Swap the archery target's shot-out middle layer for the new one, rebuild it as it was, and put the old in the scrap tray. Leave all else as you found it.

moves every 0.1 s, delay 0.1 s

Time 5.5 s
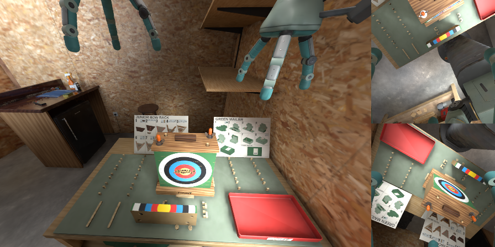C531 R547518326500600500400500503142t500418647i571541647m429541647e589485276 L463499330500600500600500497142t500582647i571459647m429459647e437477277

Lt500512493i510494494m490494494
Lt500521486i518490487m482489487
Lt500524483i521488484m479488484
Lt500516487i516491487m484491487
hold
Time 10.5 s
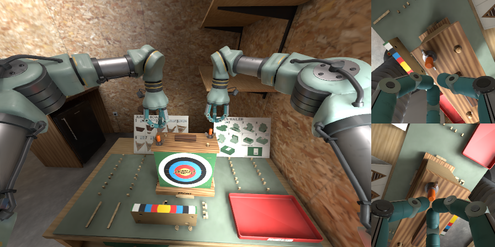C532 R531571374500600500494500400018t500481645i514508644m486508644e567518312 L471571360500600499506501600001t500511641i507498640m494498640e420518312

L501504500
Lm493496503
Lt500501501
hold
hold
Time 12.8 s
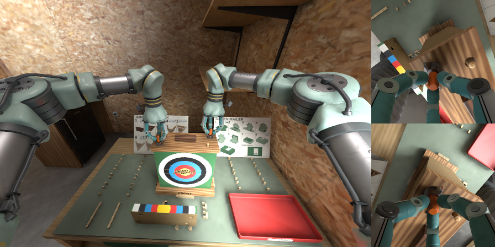C532 R528583372499600500497500400013t500486647i513507647m487507647e570524314 L469583359500600500503500600013t500515647i513492647m488493647e414525313

Rt500509496i490494494m510495494 Lt500492497i492505496m510506495
Rt500525485i472484478m527484478 Lt500475486i474514480m528516479
Rt500532479i465481469m533481469 Lt500468480i467518470m535520469
Rt500530480i467481470m532481471 L500496498t500468478i466519468m536521466
L500494497t500471481i469519472m533520470
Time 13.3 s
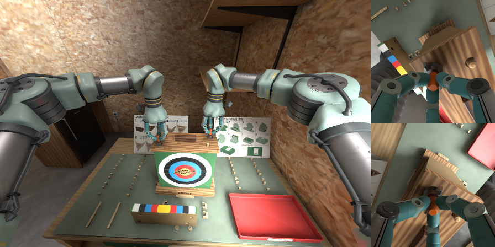C532 R528584372499600500497500400008t500487646i510506646m490506646e571524314 L469583358500600500503500600008t500513646i510493646m490494646e414525313

Rt500528481 L500490497
R500497497i468480471 L500486497t500468477i466521466m536522463
R500495497 L500482497t500465473i463523460m539524457
R500493497 L500484498t500466474i463523461m539524459
R500490498t500532477i464479465m535478465 L500487499t500470480i467520470m534521468
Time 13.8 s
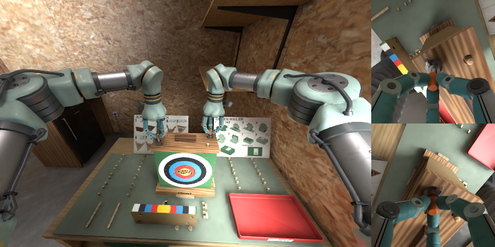C532 R528583372500600500497500400008t500487646i510506646m490506646e571524314 L469579358500600500503500600008t500512646i510493645m491494646e415523312

R500486498t500535473i462477459m538477459 L501490499t500472481i469519472m532520470
R501485497t500536472i460476457m539476457 L501493497
R501486497
R501488499
R500491499i461476457
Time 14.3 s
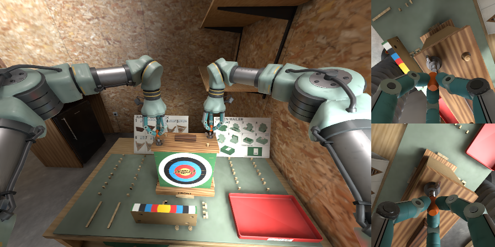C532 R528578372499600500497500400008t500488646i510506646m490506646e569521313 L469576358500600500503500600008t500513646i510493646m490494646e416521312

R500494499
hold
Rt500536471i460475455m539475455 L500499498
Rt500537470i460475454m540475454
hold
R502499497 L499499499
R506499496 L494499499500501500500
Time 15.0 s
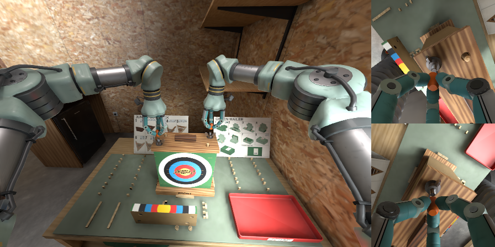C532 R528576372499600500497500400008t500488646i510506646m490506646e569520313 L469576358500600500503500600008t500513646i510493646m490494646e416521312

R514500493 L487500499500502500500
R526501489 L474501499500505500500i469520471m532521470
R538503484500499500500 L462504500501507500500
R547510480500498500500 L452511501500508500500
R550520477 L450521501500509500500
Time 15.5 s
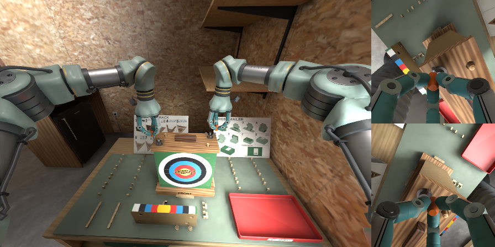C532 R536577369499600500497500400008t500488646i510506646m490506646e577519311 L461577359500600500508500600008t500513646i510493645m490494646e410522310

R546533477500498500500m539474453 L454534501500510500500
R539544479 L462546501500510500500
R529554483500498499500 L472555501500510500500
R520560487 L480561500500509501500
R512564492 L489564499500509500500
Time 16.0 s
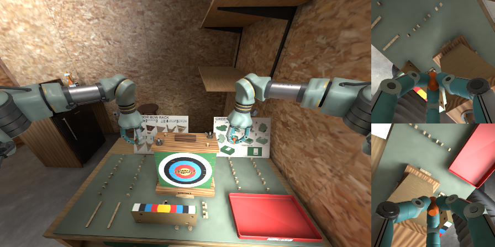C532 R556595361500600500500500400008t500488646i510506646m490506645e600530305 L441596360500600500523500597008t500513646i510493645m490494646e394535306

R506566495500499500500 L495565498501509500500
R502567497500498500500 L498566498501509500500
R500567498 L500566498501509500500
R500567498500498500500 L500566499500509500500
R500567498 L501566499500509500500
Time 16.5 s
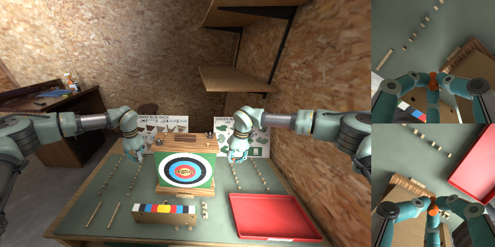C532 R558625359500600500502500400008t500488646i510506646m490506645e602547308 L439625360500600500537500593008t500513646i510493645m490494646e393551309

R500568498 L500566499500509500500
R500567498501499500500 L500566498501508500500
R501564498501498500500 L500563498501508500500
R500559498 L501559498501507500500i469521471m532522471
R500550498 L500549499500506500500t500469478i466523465m535523465
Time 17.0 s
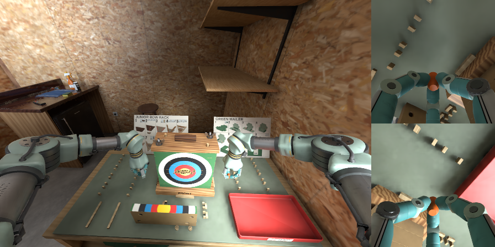C532 R558655359500600500504500400008t500488646i510506646m490506645e599566311 L439655360500600500548500587008t500513646i510493645m490494646e397569311

R500540498t500530479i467478468m533478468 L500539499500504500500t500477486i474518478m527518478
R500527499t500511494i487491492m513491492 L500526499t500492496i490507494m510507494
R500516499t500499500i500501500m499500500 L500516498501501500500t500501500i500499500m500499500
R500507499t500498500i501501500m498501500 L500507498t500502500i502499500m498499500
Rt500498500i502502500m498501500 L500502499t500502500i502498500m498498500
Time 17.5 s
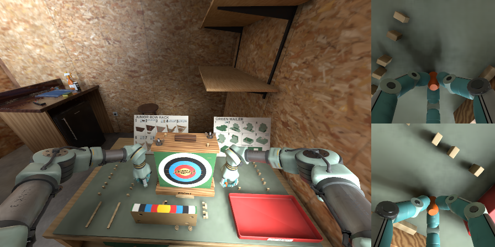C532 R558669359500600500505500400010t500486646i511506646m489506646e596574311 L439669360500600499553501585011t500514646i511493646m489494646e400576311

R500500498t500497499i503502499m498502499 Lt500503500i503498500m497498500
Rt500491500i510505500m492505500 Lt500510500i509495500m490494500
R501497499 L501497499t500508500i508496500m491495500
R501493499i506503501 L501494498m494497500
R500484499 L501486498500501500500i502499501
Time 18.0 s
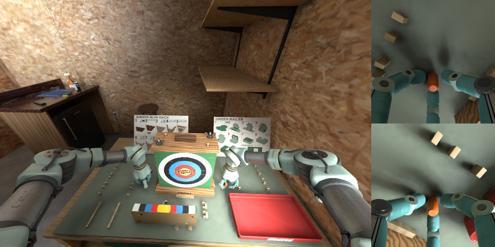C532 R558670359500600500505500400030t500476646i520512646m481511646e596575311 L439670360500600500553500585031t500524646i520488646m480488646e400576311

R500475499 L500477498500502500500
R500461499500499500500 L500464499500506500500
R500449499 L500453498500510500500
R499439498 L500442499500515500500
R499434498500499500500 L500435499500519500500
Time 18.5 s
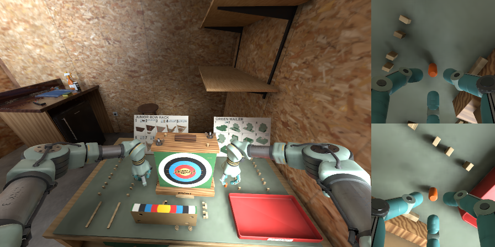C532 R558658359500600500506500400032t500475646i521512647m479512646e599567310 L439660360500600500558500582032t500524646i521487647m479488646e398570311

R499431498500498500500e505456497 L500431499500521500500
R500430499e503456496 L501430498500522500500
R500429499499498500500e499455496 L501431498500523500500
R500430499 L501432498499523500500
R499430499499498500500 L500431499499523500500
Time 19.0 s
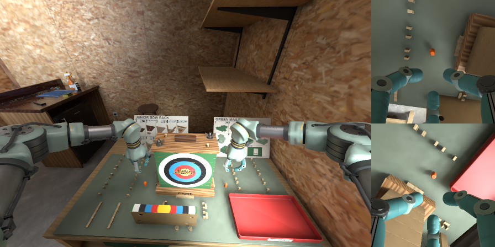C532 R558629359500600501508501400032t500475646i521512647m479512646e602548308 L440631360500600501580499560032t500524646i521487647m479488646e394551309

R498430499 L501430499499523500500
R495431501500498500500 L504431499500523500500
R490433504 L509433497500524500500
R482437508500498500500 L516436496500526500500
R473443511 L524440495500528500500
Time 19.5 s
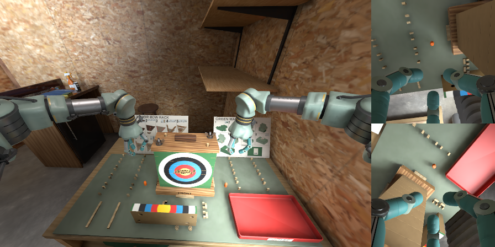C532 R555596360500600500511500401032t500475646i521512647m479512646e598527305 L441598360500600500597500524032t500525646i521487647m479488646e396530305

R463454515500498500500 L534450495500530500500
R455466516 L543461494500531500500
R449481516500499500500 L547476493499530500500
R448491514500499500500 L547487493500527501500
R455498511 L538496494500521500500
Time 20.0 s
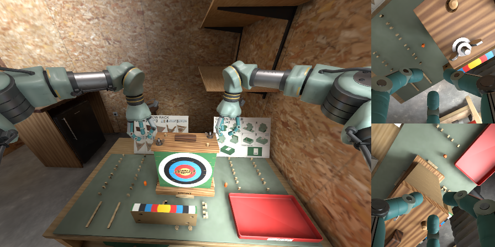C532 R537579367500600500513500401032t500475646i521512647m479512646e578520311 L458580358500600500598500479032t500525646i521487647m479488646e409519308

R466499508500499500500 L527498496500514500500
R481499504 L514499497500507500500
L506499497500503500500
R499499498
hold
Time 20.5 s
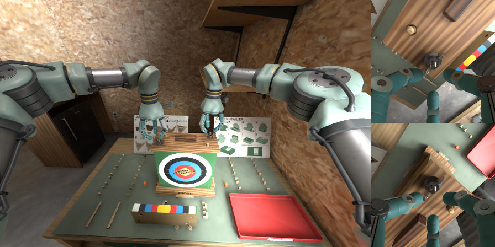C532 R526579370500600500514500401032t500475646i521512647m479512646e569521313 L467579357500600500593500463032t500525646i521487647m479488646e414519310

hold
L500499499
hold
hold
L500499499
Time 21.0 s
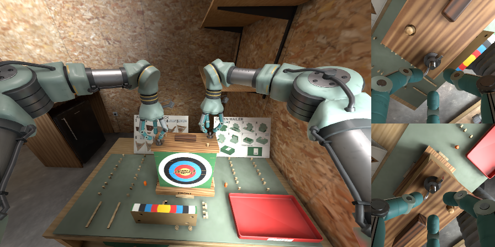C532 R526579370500600500514500401032t500475646i521512647m479512646e569521313 L467579357500600500593500463032t500525646i521487647m479488646e413519310

hold
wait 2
R501506498 L500506499
R501514498 L500514499500501500500
R500520498 L500519499
R500519498500498500500 L501519498500499500500
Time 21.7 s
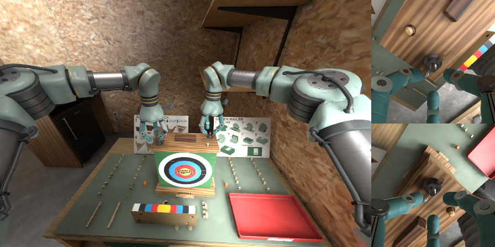C532 R526583370500600500514500401032t500475646i521512647m479512646e570523314 L466583357500600500593500462032t500525646i521487647m479488646e413521311

R501514498500489501500 L501514498501489500500
R502509496500478501500 L502509496501478500500
R504504495500465501500 L503502496501464500500
R505500495501456500500 L505500495500456500500
R506498495501451500500 L505499496500451500500
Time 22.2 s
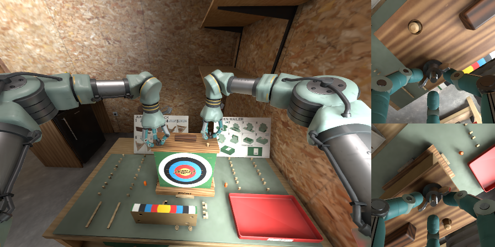C532 R526588370499600500541500409032t500475646i521512647m479512646e572525315 L467588356500600500600500490032t500525646i521487647m479488646e412524312

R505498496500451500500 L506499496500451500500
R505499497500452500500i501499500 L505499498500452500500
R503500498499454500500t500505499i504498500 L504499501500453500500
R502500497499458500500t500508497i498493498m505497498 L503499502500458500500i492499498
R502500497499464500500t500511497i494493497m509495497 L502499501501464500500t500507501i495497498m496497500
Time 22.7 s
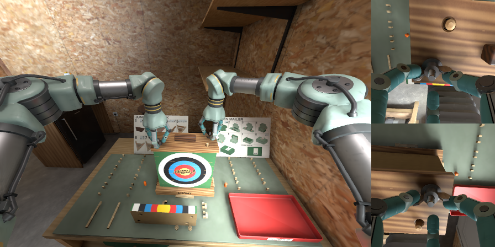C532 R529588370500600500593500464033t500471647i516515645m480512646e573524314 L469588356500600500578500563034t500523646i525488648m479488646e413525313

R503499496500476500500t500507497i497495498m505497498 L500499498501477500500t500510501i498497498m495497500
R505499496t500501499i506500501m496502501 L498499495i499497498m496498500
R507499495t500491500i517506503m485509503 L496498494t500515501i506494499m493496500
R508499495t500498500i513503503m491505502 L496498494500499500500t500511500i504496499m496498500
R507499495t500491500i516506501m488507501 L497498495t500515500i509494500m493496500
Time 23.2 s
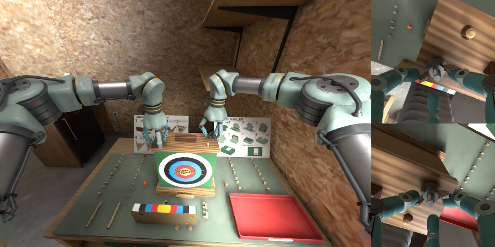C532 R531588369500600500599500485044t500467647i524515646m475514646e576524313 L469588354500600500563500577050t500535646i527482645m472484647e412526313

R505499496t500493499i509504500m492505500 L498499496t500511500i506498501
Rt500494499m493504500 Lt500509500
R502499497 Lt500504500i502501501
Lt500501500
Rt500501500 L499498499t500498500
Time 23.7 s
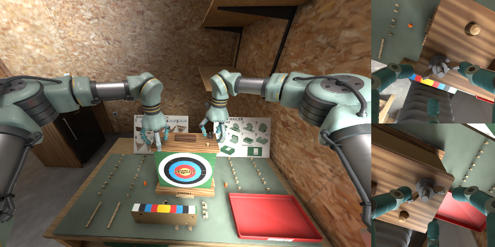C532 R532588369500600500599500484063t500458646i533519646m467519646e577524313 L468588353500600500563500577065t500545646i533481647m467481647e411526312

Rt500502500 Lt500497501
Rt500503500 Lt500496501
Rt500504500 Lt500495500
R501499497t500504500 L499499499t500494500
R504499492t500504500 L496499504500499500500t500495500
R510499486500501500500t500505500 L493499509t500496500
R521499485499502500500 L484499511500498500500
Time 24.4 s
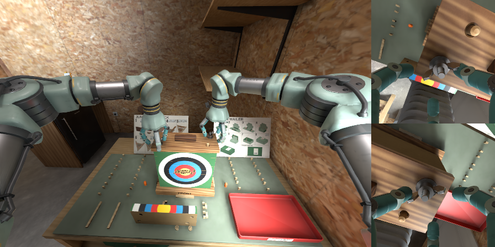C532 R533588368500600500599500484062t500459647i533519646m467519646e578524313 L468588354500600500563500577060t500539647i533481647m467481647e411526312

R530499489499503500500t500506499 L476499507500497500500
R532499507500503500500t500506499 L470498495500496500500
R525499523500503500500t500507499 L472498482500496500500t500499499
R503499533500504500500 L485499469500496500500
R480498530500504500500t500504499 L501499465500496500500
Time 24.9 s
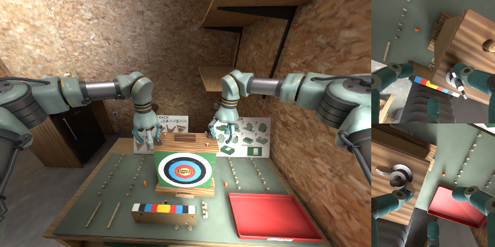C532 R543588370499600500598501480059t500464646i533519646m467519646e581525312 L458587354500600500560500580061t500540647i533481647m467481647e401526308

R463498511500504499500t500501500 L520499471500497500500t500496499
R462499489501503499500t500498500 L531498484500497501500
R478499467501503500500t500495501 L535498504500498500500
R500498458501503500500t500494501 L530498519500497500500
R525498466500504501500t500495501 L513498530500497500500
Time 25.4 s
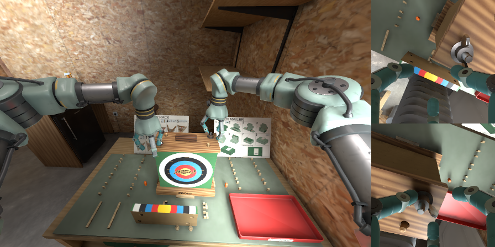C532 R532588371500600500597500475057t500467646i533519646m467519646e575525314 L467587346500600500556500583058t500535646i533481647m467481647e407525309

R538498483500504500500t500497500 L495498531500497500500t500503501
R536499510499504500500 L475499521500497500500t500504501
R522499529499503500500t500502500 L466500506500497500500t500504501
R496499536499504500500t500503500 L467500486500497500500t500504501
R473499528t500503500 L476500472500496500500
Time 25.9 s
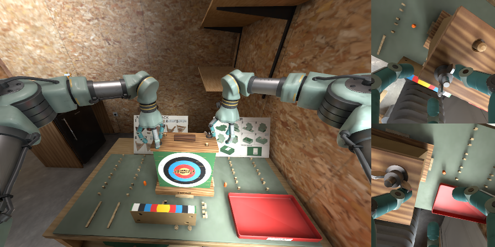C532 R543587370499600499595501469061t500461647i533519646m467519646e580525312 L461587356500600500552500585060t500539647i533481647m467481647e405526310

R460498505501504499500 L496499464500496500500
R462498482501504499500 L515498466t500497499
R481497463501504500500t500498500 L531497479500497500500t500496499
R505498457500503501500t500498500 L539497496500497500500t500496499
R530499469500503501500t500498500 L533497516500497500500t500497500
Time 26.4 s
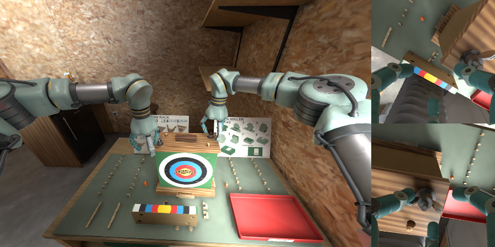C532 R532587369500600500593500464059t500463647i533519646m467519646e576524313 L463587344500600500548500588061t500540647i533481647m467481647e404526307

R541499490500504500500 L521498529500498501500
R535500516500504500500 L498499533500497500500
R518499533499504500500 L480500528500497500500t500503501
R491499535499503500500t500503499 L466500511500497500500t500504501
R469499525500503499500t500502500 L463500493500497500500
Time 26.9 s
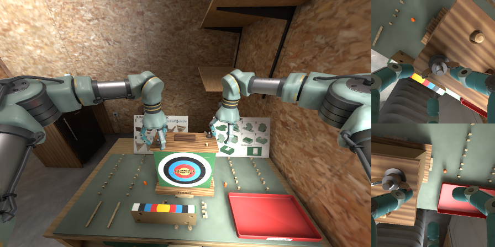C532 R542587370499600499591501459060t500461646i533519646m467519646e580525313 L466587356500600500544500590058t500536647i533481647m467481647e409526313

R458498501501503499500 L473499474501497500500t500502500
R463498478501504499500 L490498463501496500500
R485497461501504500500 L512497464500497500500
R510497457500504500500t500498500 L529497473500497500500t500497499
R532498472500503501500t500499500 L538497493499497500500
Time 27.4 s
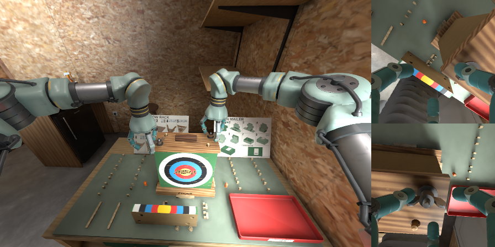C532 R531587368501600500589499455060t500463647i533519646m467519646e577523312 L461587346500600501539499592062t500541647i533481647m467481647e402526307

R542499494500503501500 L538498511500497500500t500497499
R533500520500504501500 L523499528500497500500t500498500
R514500535499504500500 L504500534500497500500
R486500535499504500500t500503500 L482500529500497500500t500502501
R466499522500503499500 L468499517500497500500
